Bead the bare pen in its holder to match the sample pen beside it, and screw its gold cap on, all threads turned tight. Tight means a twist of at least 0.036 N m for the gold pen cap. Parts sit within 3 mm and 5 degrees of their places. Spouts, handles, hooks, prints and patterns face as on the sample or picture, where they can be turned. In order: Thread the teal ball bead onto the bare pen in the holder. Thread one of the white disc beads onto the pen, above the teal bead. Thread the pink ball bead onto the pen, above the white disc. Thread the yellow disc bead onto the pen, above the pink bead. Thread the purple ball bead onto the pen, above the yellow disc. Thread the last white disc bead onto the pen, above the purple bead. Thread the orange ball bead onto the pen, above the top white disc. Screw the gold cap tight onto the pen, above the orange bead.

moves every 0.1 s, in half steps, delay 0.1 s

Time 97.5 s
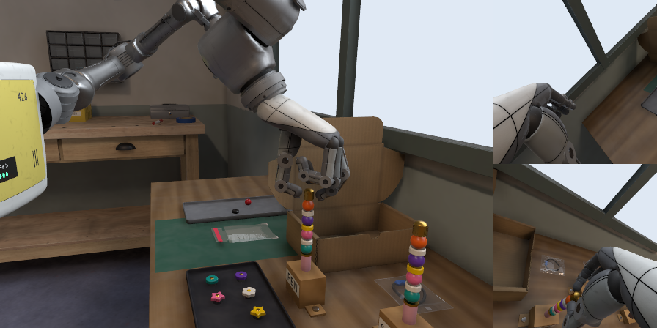C513 R523539369499600499599501490008t517534622i519568624m507547580r489544571e447454308 L492494531500600500400500498103t509510633i525388635m506387635r489387631e395483564

R500496496502472496500
R498498500
hold
Rt500501500i500498499
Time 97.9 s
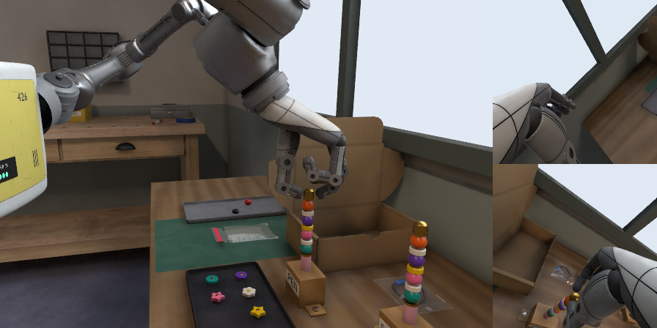C513 R523538368501600499600499502008t517534622i519568624m507547580r489544571e446456304 L492494532500600500400500498103t509510633i525388635m506387635r489387631e395483564

R498498496502498500500t501504500i500494499
R498498498502496500500i500495500
R498500498500498500500t500504500i500496500
R496500500500504500500t500501499i500498499e505494510
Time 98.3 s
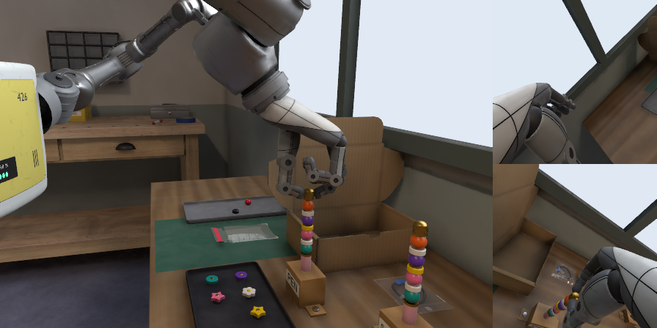C513 R523538368500600500600500504003t517537622i518564624m507547580r489544571e445457304 L492494531500600500400500498103t509510633i525388635m506387635r489387631e395483564

R496498500500508500500t500505498i501494497m500500498r500500498
R498498500500514500500t501509497i502490495m500500496r500500497
R498500498500550502500t501511497i502490495r500500497
R498500498500590502500t501511496i502490495m500500497r500500497
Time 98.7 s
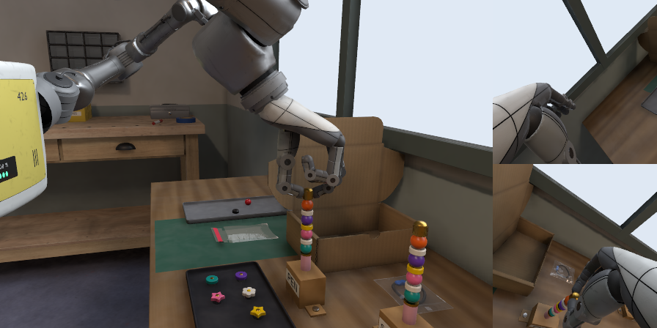C513 R523539368500600500599500488001t518538622i519562623m507547576r489544569e447454308 L492494531500600500400500498103t509510633i525388635m506387635r489387631e394483564

R498498500500612500500t501511497m500500497r500500497e544470612
R498498500498616498500t501511497m500500497r500500497
R498498500496616500500t501511497m500500497r500501497
R496498500498618500500t501510496m500500497r500501497
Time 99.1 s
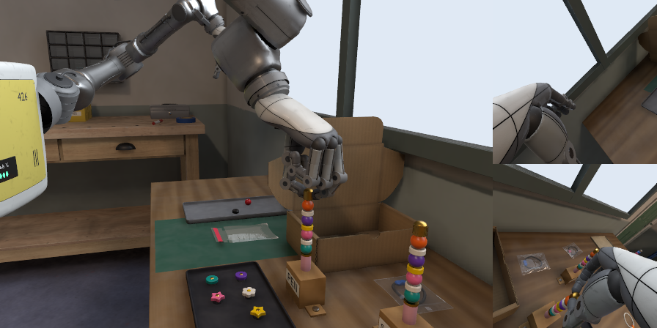C513 R523538368500600501560500420000t518538622i519562623m507547573r489544565e455450329 L492494532500600500400500498103t509510633i525388635m506387635r489387631e395483564

R496500500498618500500t501510496m500500497r500501497e550534590
R498500500498616502500t501510496m500500497r500501497
R498498500500616502500t501510496m500501497
R498500500500616500500t501510496r500501498
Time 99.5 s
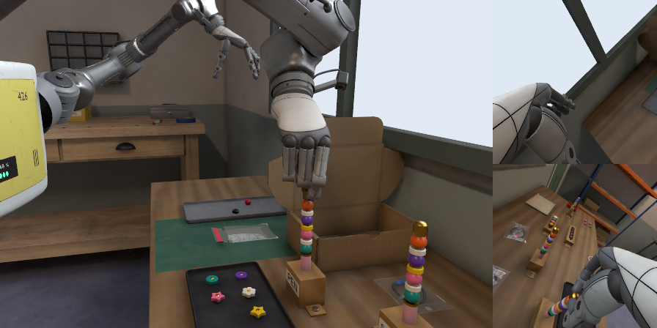C513 R523538369500600500482500402001t518538622i519562623m507548569r489545561e464458343 L492494531500600500400500498103t509510633i525388635m506387635r489387631e394483564

R498500498500616500500t501510496r500501499e538568535
R498500498500616500500t501510496
R498498498500616500500t501510496
R498500498502614500500t501510496
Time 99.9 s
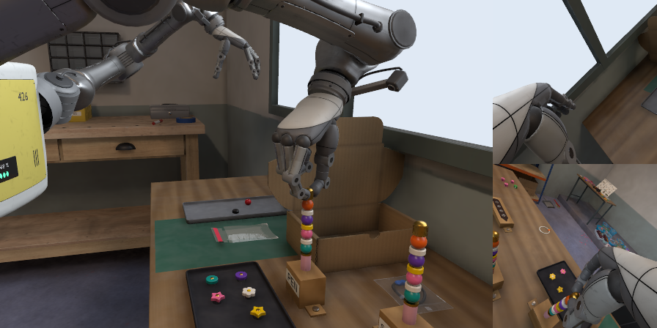C513 R523538369501600499415500447001t518538622i519562623m507548568r489546560e471471347 L492494531500600500400500498103t509510633i525388635m506387635r489387631e394483564

R498500498502614500500t501511496
R498500496502616500500t501511496
R498500496502616500500t501510496e491520431
R498498496502616500500t501510496i502490496
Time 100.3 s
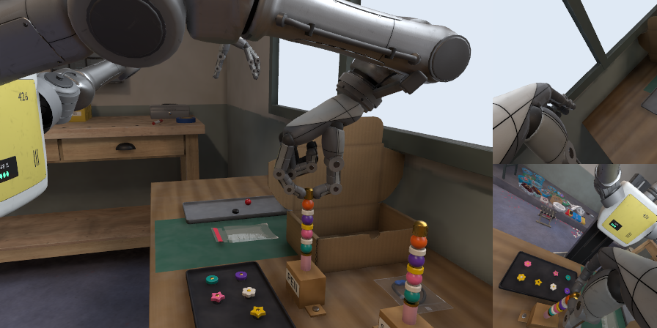C513 R523539369500600499403500526001t518538622i519562623m507548568r489546560e472478336 L493494531500600500400500498103t509510633i525388635m506387635r489387631e394483564

R498498496502616498500t501511496
R498498496502618498500t501511496e452470396
R496498496504618498500t501510497
R496498496504616498500
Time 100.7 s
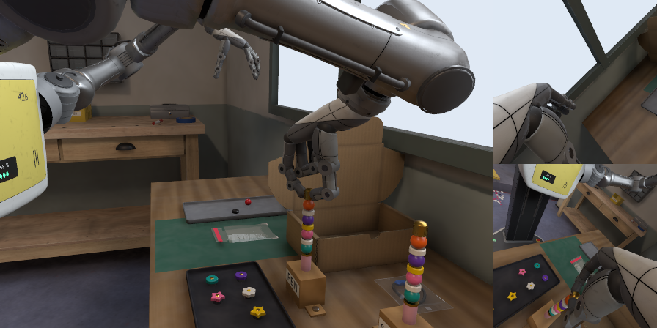C513 R523539369499600498453501588001t518538622i520562623m507548568r489546560e462472316 L492494531500600500400500498103t509510633i525388635m506387635r489387631e394483564

R498498496502616496500
R498498498502608496500e435468429
R498498498504572496500
hold
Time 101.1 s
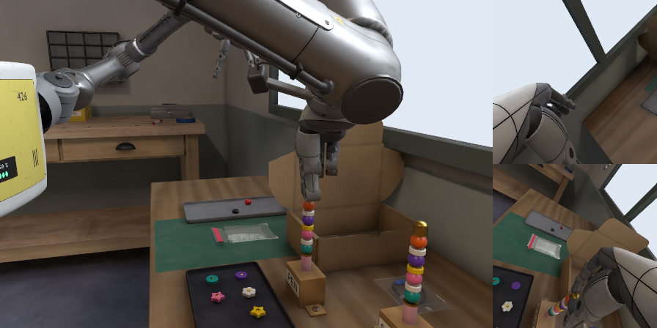C513 R523539368499600500521500598001t518538622i520562623m507548568r489546560e450465302 L492494531500600500400500498103t509510633i525388635m506387635r489387631e394483564

hold
R498498500t501507497i500494497
R496498500500500500500t501504499i499497499
Rt501503499i500498499
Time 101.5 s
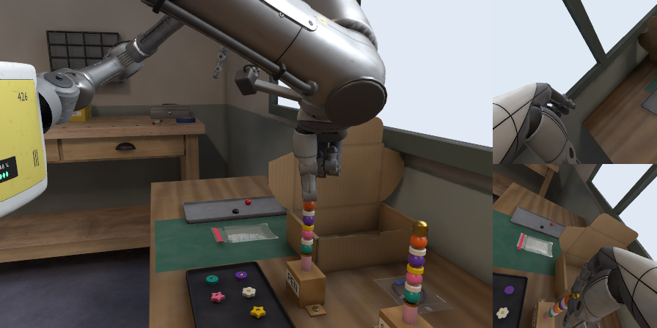C513 R523539369500600500524500597002t518538622i519563623m507548568r489546560e449465301 L493494531500600500400500498103t509510633i525388635m506387635r489387631e395483564

R498498498500502500500t500501500i501499500
R498498498500504500500t500500499i501499500
R498500498500502500500t500499500i501500500
R496500498500490500500
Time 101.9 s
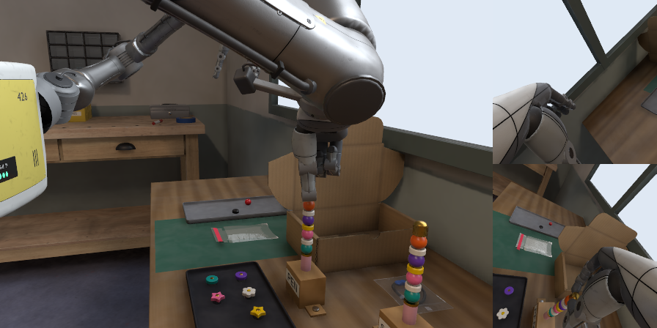C513 R523538368499600500525500597003t517536622i520564624m507548568r489546560e449465301 L492494531500600500400500498103t509510633i525388635m506387635r489387631e394483564

R498500500500450500500t500499500i500501499
R500498500500410500500t500498500i500503499
R500500500500388500500t500497500
R498500502500382500500t500498500e575548596
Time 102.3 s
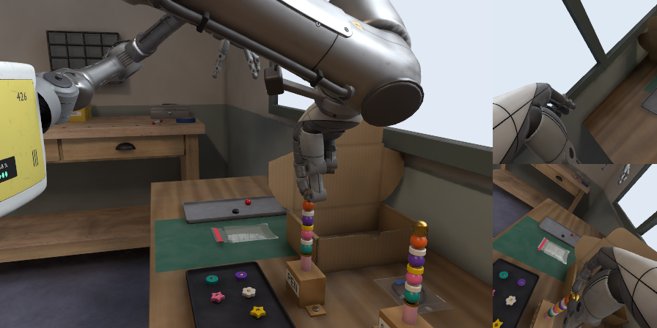C513 R523539368500600500473500596007t517535622i520566623m507548568r489546560e458473309 L493494531500600500400500498103t509510633i525388635m506387635r489387631e394483564

R496498502500382500500i499501501m500499505r500498505
R496496502498382500500m500499506
R496498500498382500500i498501500m500500506r500499507
R496498500498382502500m499500507r500499506
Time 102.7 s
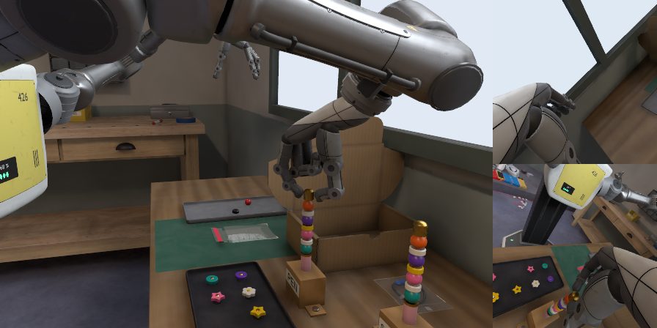C513 R523539369501600501411500545008t517534622i519567624m507548573r489544566e470480329 L492494531500600500400500498103t509510633i525388635m506387635r489387631e394483564

R496498500496384502500i499500500r500499505e524498604
R496498500496382500500m500499504r500499503e509470591
R494496500498384500500m500500502
R494496498498384500500m500500502r500500501
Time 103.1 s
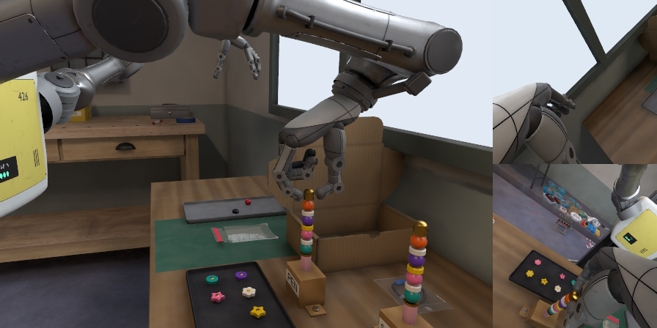C513 R523539369500600501406500465008t517534622i518568624m507547579r489543571e472475344 L492494532500600500400500498103t509510633i525388635m506387635r489387631e394483564

R496496496498382500500
R498496498498382498500e473434512
R498496498498382498500
R496496496498382498500
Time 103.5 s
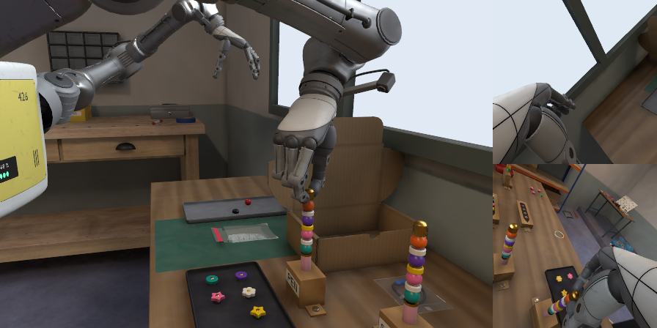C513 R523539369500600501463500407008t517534622i518568624m507547580r489543571e466461345 L492494531500600500400500498103t509510633i525388635m506387635r489387631e394483564

R496496496498382500500
R498496496500384500500e460452447
R498498498500384500500
R498498498500384498500
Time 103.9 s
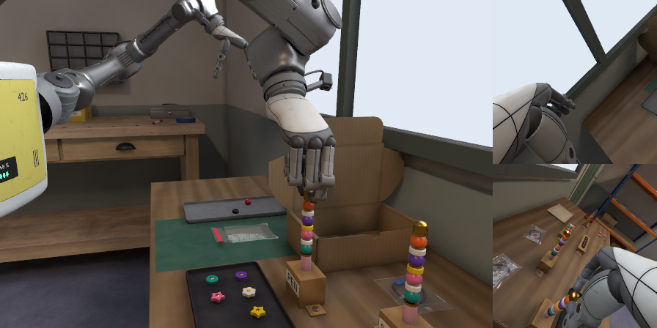C513 R523539368499600500543500410008t517534622i518568624m507547580r489543571e458451334 L492494531500600500400500498103t509510633i525388635m506387635r489387631e395483564

R498496498502384498500
R498498496502384500500e458508395
R498498498502384500500
R498498498502392498500
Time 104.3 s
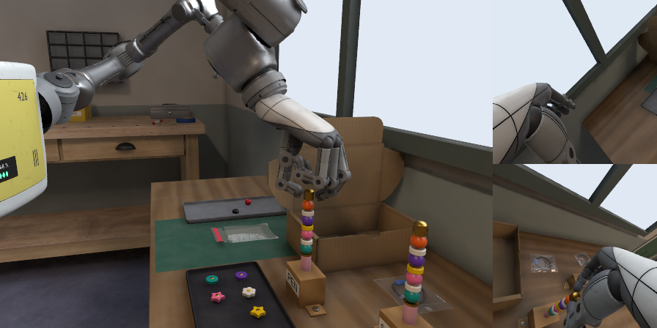C513 R523539368499600499596501471008t517534622i518568624m507547580r489543571e449452313 L492494531500600500400500498103t509510633i525388635m506387635r489387631e394483564

R500496496502430498500
R500498496504472498500
hold
R498498500
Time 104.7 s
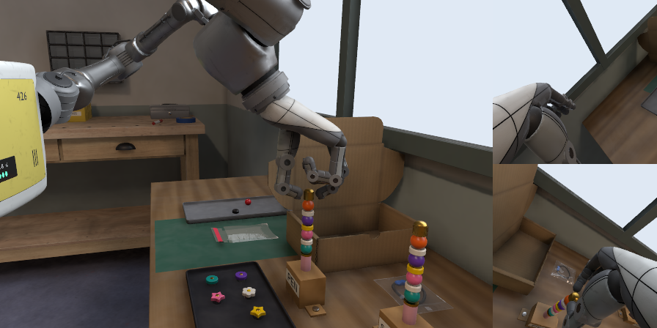C513 R523539368500600500600500503008t517534622i518568624m507547580r489543571e446456304 L492494531500600500400500498103t509510633i525388635m506387635r489387631e394483564

Rt500501500i500498500
R496498496500498500500t501504500i501495500
R496500498500496500500
R498500498500498500500t501505500i501495500
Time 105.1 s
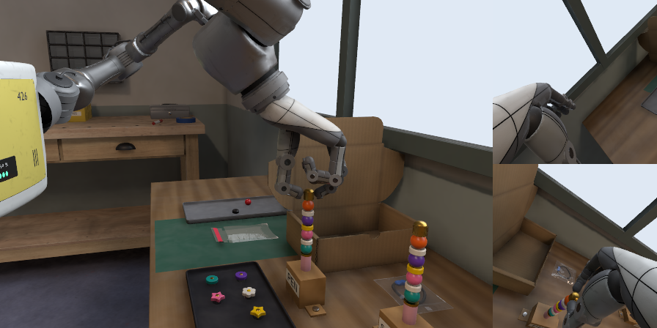C513 R523538368500600500600500504003t517536622i519565624m507547580r489543571e445456304 L492494531500600500400500498103t509510633i525388635m506387635r489387631e394483564

R498500498500504500500t500499500i500499500
R498498498500508500500t500504499i500495498m500500499r500500499
R498500500500514500500t500508497i501491495m500500497r500500497
R498500500500550500500t501512496i502489494m500500496e518474551
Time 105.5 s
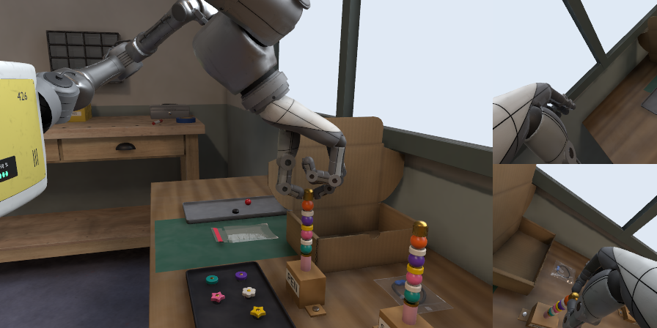C513 R523539368500600500600500499001t517537622i519563624m507547579r489543570e446456305 L492494531500600500400500498103t509510633i525388635m506387635r489387631e394483564

R496498500500590500500t501511496m500500496r500500497
R496498500500612500500t501511496m500500497r500500497
R498498500498616500500t501511496m500500497r500500497e548484616
R500498500498616500500t501511497m500500497r500501497
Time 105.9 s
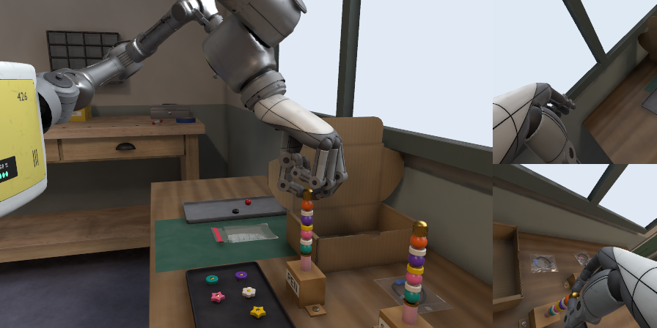C513 R523539368500600501576501435000t518538621i519563623m507547574r489543566e453450323 L492494532500600500400500498103t509510633i525388635m506387635r489387631e395483564

R498498500498618500500t501511497m500500497r500501497
R496498498498618500500t501511496m500500497r500501497
R496498498498616502500t501511496m500500497r500501497
R498498500498616502500t501511496m500501497e545556565
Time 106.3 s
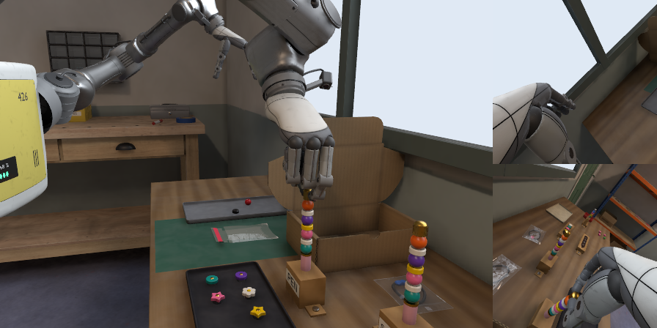C513 R523538368501600500503500400000t518538622i519563623m507547570r489545562e462456340 L493494531500600500400500498103t509510633i525388635m506387635r489387631e395483564

R498500500500616502500t501511496r500501498
R498500500500616500500t501511496r500502499
R498500498500616500500t501511496m500501499
R498500498500616500500t501511496
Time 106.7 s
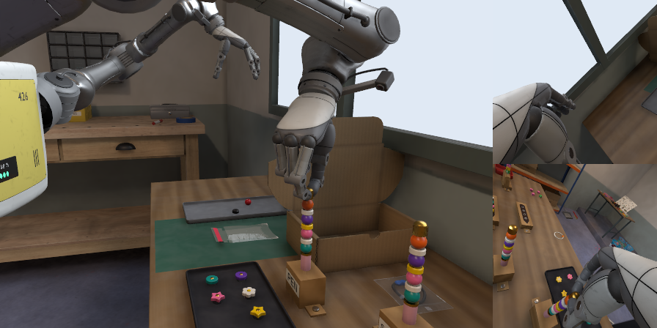C513 R523538369501600500428500430001t518538622i519563623m507548568r489547560e470468346 L492494531500600500400500498103t509510633i525388635m506387635r489387631e394483564

R498500496502616500500t501511496e525564488
R498500496502616500500t501511496
R498500496502614500500t501511496
R498500496502616500500t501511496
